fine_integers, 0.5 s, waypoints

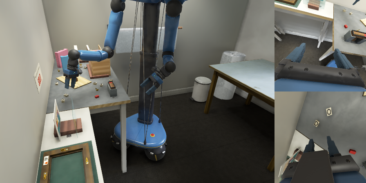R 569 -370 122, 26 -13 -96, -96 12 -27, 44. L 429 144 138, 48 -60 -64, -77 -64 3, 94. Base. Camera 1462 451 717, -82 -29 -49, -35 94 2
56881,-37049,12174,-19748,22610,-4055,4446,42928,14356,13750,23079,-10652,10608,9400,0,0,0

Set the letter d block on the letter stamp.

59365,-40647,9976,-26749,16610,-3655,4446,42913,14353,13778,23078,-10654,10609,9400,0,17,1
